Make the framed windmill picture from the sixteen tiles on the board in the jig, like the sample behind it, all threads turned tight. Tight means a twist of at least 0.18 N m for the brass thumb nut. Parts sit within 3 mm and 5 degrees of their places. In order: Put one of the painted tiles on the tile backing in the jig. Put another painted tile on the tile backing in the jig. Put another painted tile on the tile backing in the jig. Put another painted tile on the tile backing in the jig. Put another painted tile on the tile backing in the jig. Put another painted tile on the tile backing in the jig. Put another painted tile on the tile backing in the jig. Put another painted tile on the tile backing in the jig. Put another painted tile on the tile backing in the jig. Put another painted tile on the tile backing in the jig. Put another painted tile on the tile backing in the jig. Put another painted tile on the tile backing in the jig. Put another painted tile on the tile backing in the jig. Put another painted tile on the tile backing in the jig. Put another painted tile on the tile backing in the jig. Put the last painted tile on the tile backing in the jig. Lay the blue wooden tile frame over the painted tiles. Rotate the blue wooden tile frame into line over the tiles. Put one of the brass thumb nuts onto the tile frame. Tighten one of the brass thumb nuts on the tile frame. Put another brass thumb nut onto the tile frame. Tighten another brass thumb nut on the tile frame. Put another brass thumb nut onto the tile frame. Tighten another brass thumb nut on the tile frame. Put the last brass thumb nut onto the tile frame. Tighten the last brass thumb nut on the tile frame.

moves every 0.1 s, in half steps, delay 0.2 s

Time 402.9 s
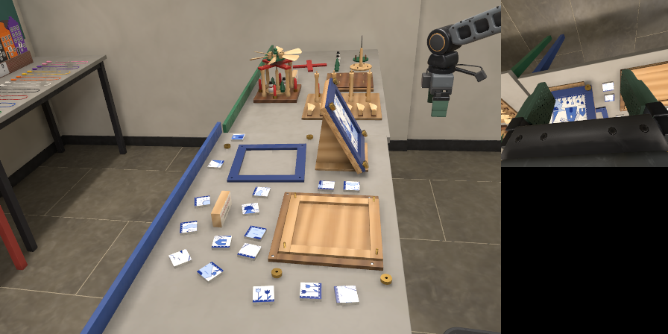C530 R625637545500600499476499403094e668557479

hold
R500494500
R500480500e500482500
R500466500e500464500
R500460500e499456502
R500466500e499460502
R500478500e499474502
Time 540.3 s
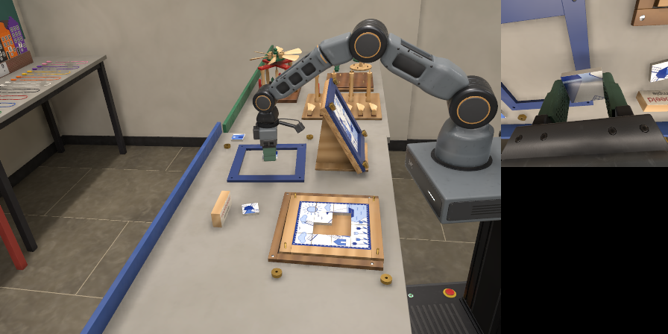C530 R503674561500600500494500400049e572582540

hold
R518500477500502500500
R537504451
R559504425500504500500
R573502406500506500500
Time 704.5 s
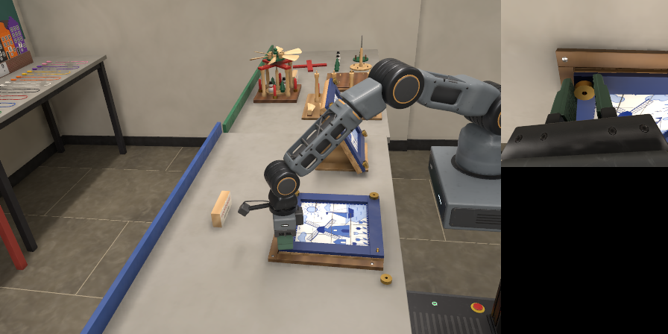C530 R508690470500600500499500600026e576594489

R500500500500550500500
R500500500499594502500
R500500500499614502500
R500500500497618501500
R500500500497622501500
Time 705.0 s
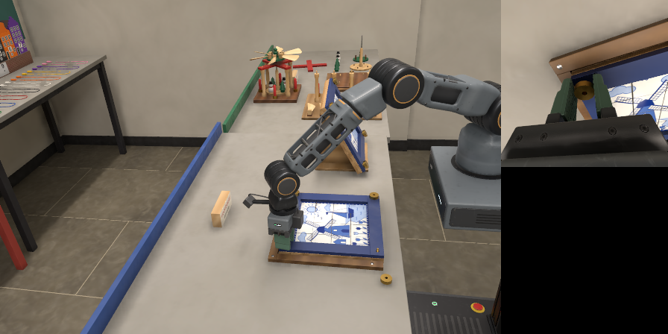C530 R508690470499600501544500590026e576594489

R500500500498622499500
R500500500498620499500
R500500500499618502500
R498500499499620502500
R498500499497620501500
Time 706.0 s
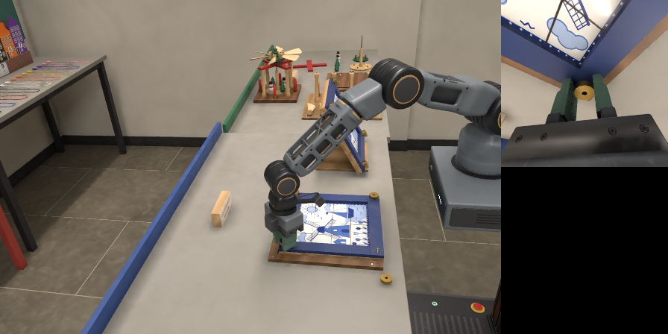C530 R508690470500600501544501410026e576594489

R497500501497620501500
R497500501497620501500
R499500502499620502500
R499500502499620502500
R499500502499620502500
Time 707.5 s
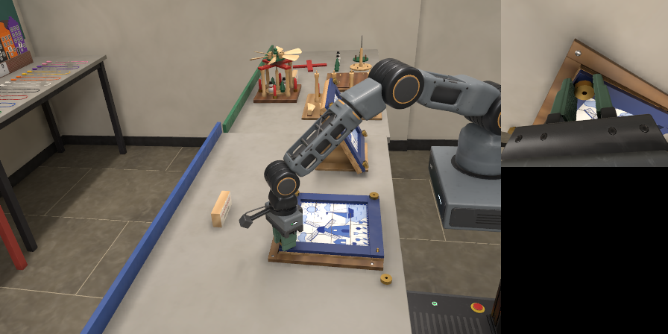C530 R508690470500600500452500588026e576594489

R499500502500498500509
hold
hold
hold
hold
hold
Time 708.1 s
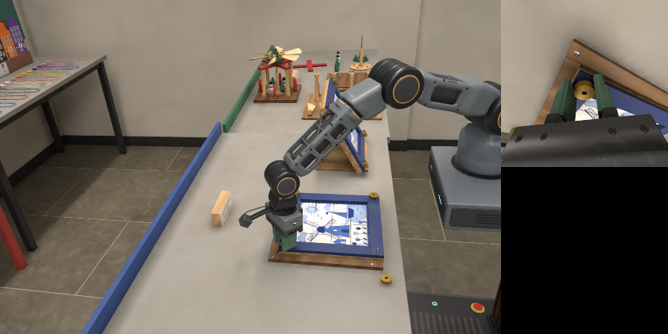C530 R508690471500600500453500588033e576594490

R501500498500492500500
R500500500502452501500
R500500500502406501500
R500500500501384498500
R500500500501382498500
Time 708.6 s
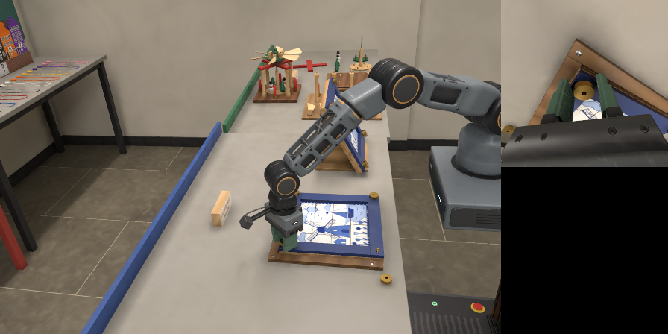C530 R508690471500600500440499580035e576594489

R500500500501380498500
R500498500500380500500
R500500500500380500500
R499500502502380501500
R500500500503380499500
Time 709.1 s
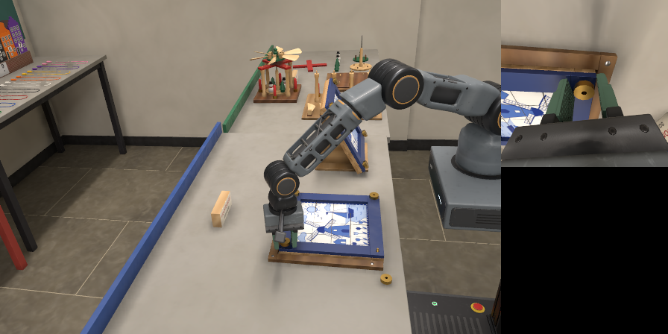C530 R508690470500600500401500483035e576594489

R500500500503380499500
R500500500501380498500
R500500500501380498500
R500500500500380500500
R500500500500380500500
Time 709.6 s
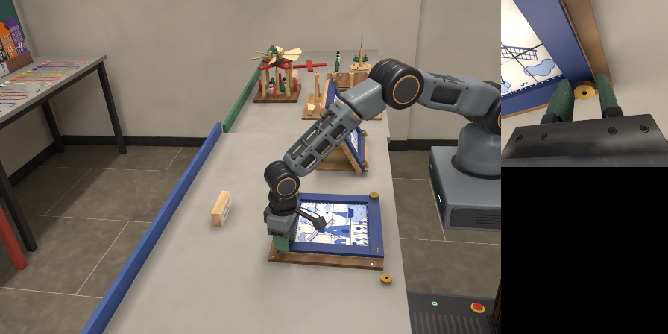C530 R508690470500600501471500404035e576594489

R500498500503380499500
R500500500503380499500
R500500500501382498500
R500500500500380500500
R500500500500380500500
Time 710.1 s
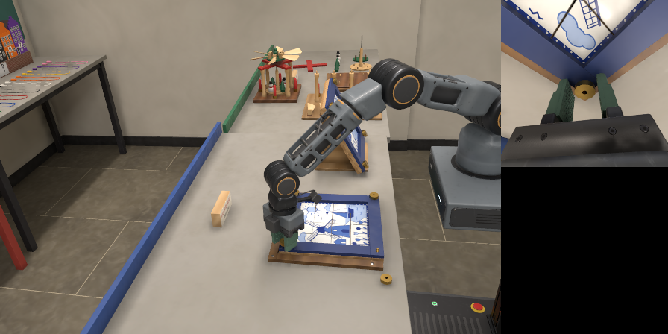C530 R508690470500600501574501432035e576594489

R502500501503380499500
R502500501503380499500
R500500500500380500500
R500500500500380500500
R500500500501380498500
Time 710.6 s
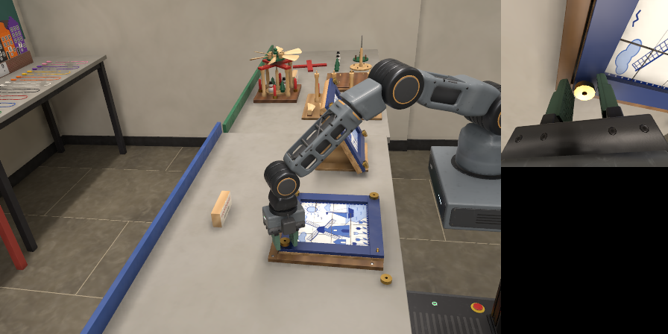C530 R508690470500600501593500536035e576594489

R500498500501380498500
R500500500500388500500
R500500500500430500500
R500500500500474500500
hold
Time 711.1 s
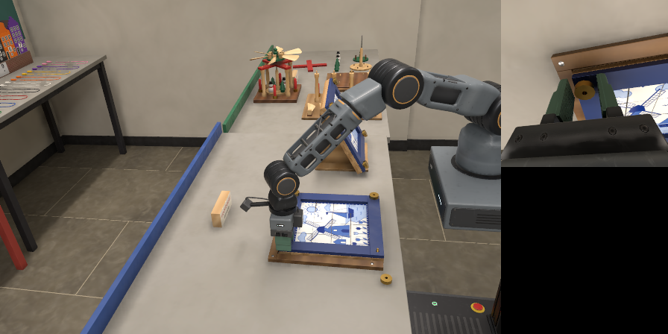C530 R508690470500600500510500599035e576594489

hold
R500498500500502500489
hold
R500500500
hold
hold
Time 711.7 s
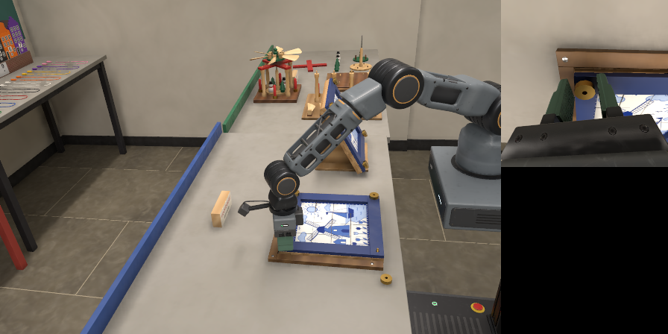C530 R508690470500600500499500600034e576594489

hold
R500500500500508500500
R500500500500550500500
R500500500499594502500
R500500500499614502500
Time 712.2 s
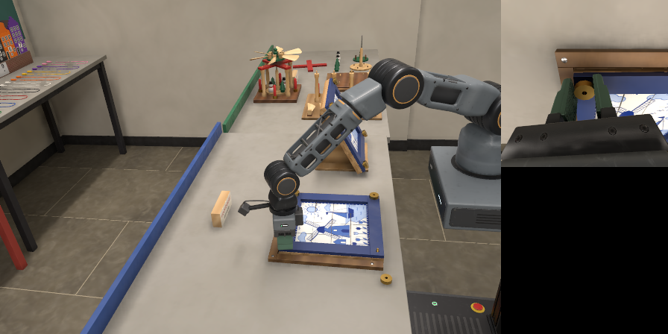C530 R508690470500600500506500600026e576594489

R500500500500618500500
R500500500498620499500
R500500500497620501500
R500500500499620502500
R500500500500620500500
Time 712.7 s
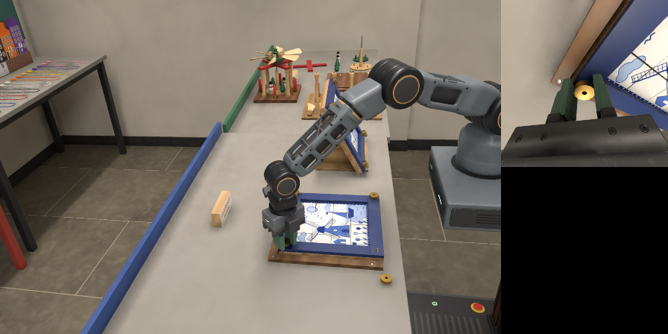C530 R508690470500600500590500543026e576594489

R500500500498620499500
R498500499497622501500
R498500499499622502500
R498500499499620502500
R498500499499620502500
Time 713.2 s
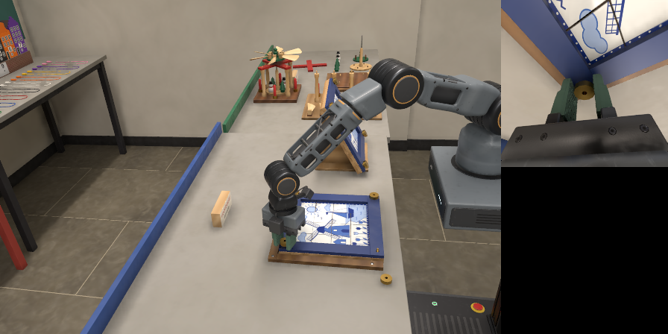C530 R508690470500600500578500438026e576594489

R497500501499620502500
R497500501497620501500
R499500502497620501500
R499500502499620502500
R499500502500620500500
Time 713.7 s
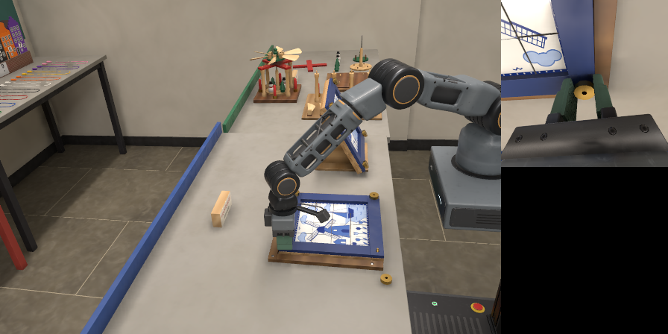C530 R508690470500600500479500402026e576594489

R500500500497620501500
R500500500497620501500
R500500500499620502500
R499500502500620500500
R500500500497620501500
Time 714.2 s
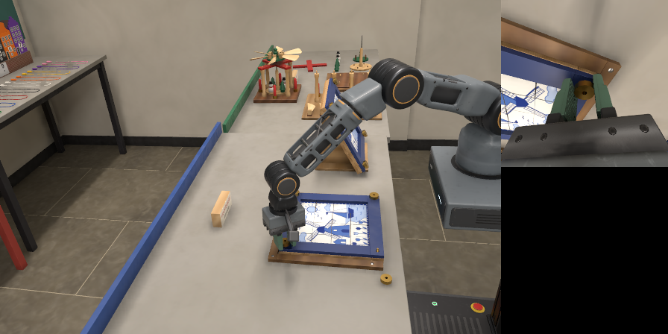C530 R508690470500600500403500476026e576594489

R500500500499620502500
R500500500499620502500
R500500500499612502500
R500500500500572500500
R500500500500526500500
